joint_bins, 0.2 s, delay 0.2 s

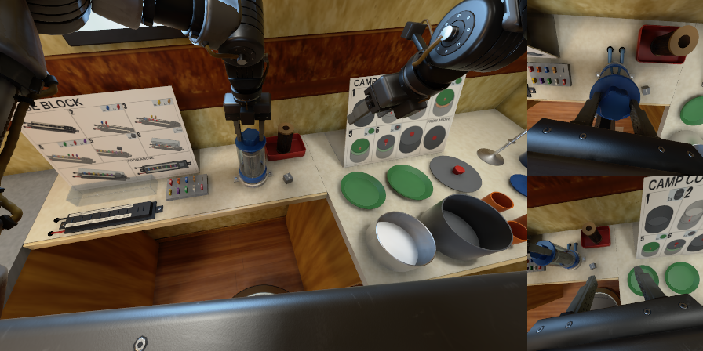R joints 143 45 -122 136 -62 4 -16, 473 -267 309, 46 11 -88, 23 -97 0, 66. L joints 121 -8 -128 83 -51 35 -2, 545 -3 198, 0 0 -100, -7 -100 0, 51. Torso joints 788. Base. Head -5 54. Camera 123 -6 593, 58 -5 -81, -8 -100 0

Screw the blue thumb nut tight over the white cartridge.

128 128 128 128 128 128 128 152 127 128 129 126 126 128 46 90 128 128 128 128 128 128
